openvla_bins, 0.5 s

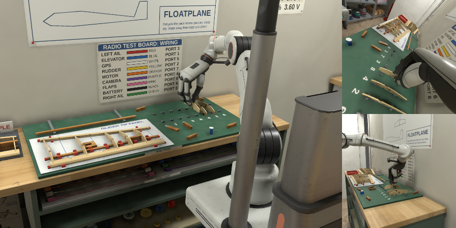R 94 -63 1664, -7 92 38, -88 12 -46, 0, tips 21 56 176, 33 76 178, 9 77 178, -14 59 84, -30 58 76. Camera 669, 4 -92 -40

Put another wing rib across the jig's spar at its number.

93 129 65 126 129 130 0 128 128 128 128 128 128 128 128 128 128 128 128 128 128 128
